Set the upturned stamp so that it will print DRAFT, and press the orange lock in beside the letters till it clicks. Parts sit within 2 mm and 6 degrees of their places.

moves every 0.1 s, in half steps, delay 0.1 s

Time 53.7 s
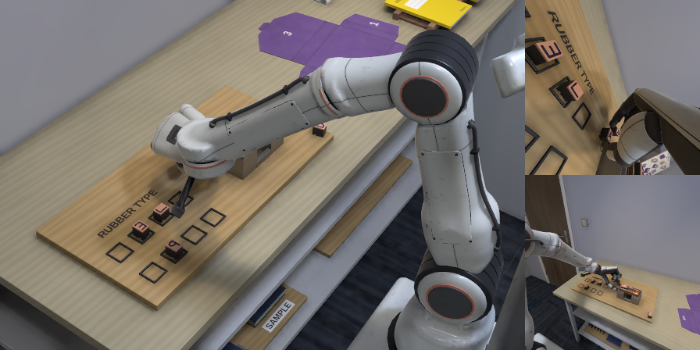C541 R481763552536578551420498560019t522539677i522597678m509562605r486557594l469555584e564649471

Rt500504500
Rt500504500i500496500
Rt499503500i499496500
Rt500504500i500496500
Rt500504500i500496500
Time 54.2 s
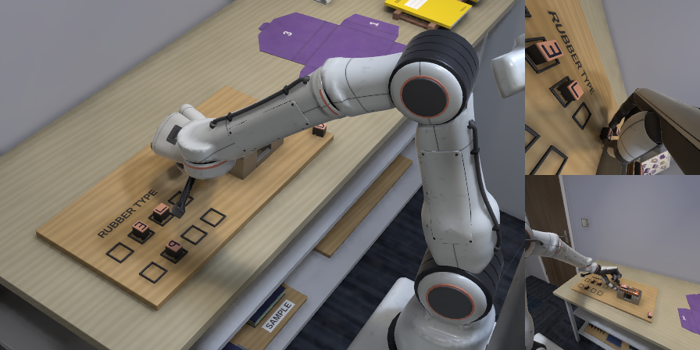C541 R481763552536578551420497560010t521545677i522591678m509562605r486557594l469555584e564649471

Rt500504500i500495500
Rt500502499i500497499
Rt500509497i501491497m500500497r500500497l501501498
Rt501516495i502485495m500500495r500500496l501501496
Rt502519494i503483495r500500496
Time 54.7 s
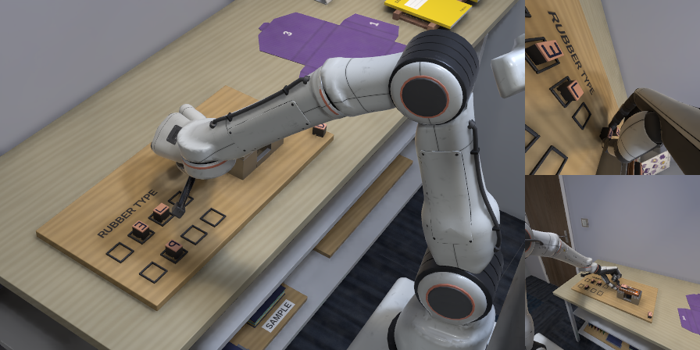C541 R481763552536578551420497560007t521547676i522588678m509562604r486557592l470556583e564649471

Rm500500495r500500496l501501496
Rm500500496r500500496l501501497
Rm500500496r500500496l501501497
Rm500500496r500501496l500501497
R502494501m500500496r500501496l500501497
